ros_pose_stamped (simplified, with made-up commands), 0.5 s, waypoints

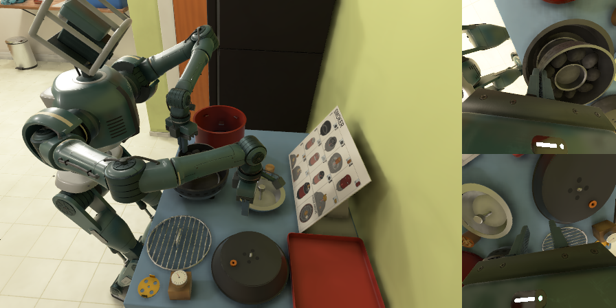R 585 -161 149, 0 0 -100, 0 -100 0, 40. L 301 54 146, -1 2 -100, 94 -35 -2, 3. Base. Camera 660 -734 803, -17 76 -62, 97 24 2
right_pose: {position: {x: 0.5850, y: -0.1614, z: 0.1492}, orientation: {x: 1.000, y: 0.000, z: 0.001, w: 0.000}}
right_gripper: {position: 0.0404}
left_pose: {position: {x: 0.3008, y: 0.0542, z: 0.1460}, orientation: {x: -0.821, y: -0.571, z: 0.001, w: 0.010}}
left_gripper: {position: 0.0030}
base: {forward: 0.0000, left: 0.0000, turn_left: 0.000}

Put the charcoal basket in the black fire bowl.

right_pose: {position: {x: 0.5848, y: -0.1613, z: 0.1491}, orientation: {x: 1.000, y: 0.000, z: 0.001, w: 0.000}}
left_pose: {position: {x: 0.2985, y: 0.0510, z: 0.0972}, orientation: {x: -0.821, y: -0.572, z: 0.000, w: 0.005}}
left_gripper: {position: 0.0000}
base: {forward: -0.0002, left: -0.0002, turn_left: 0.000}
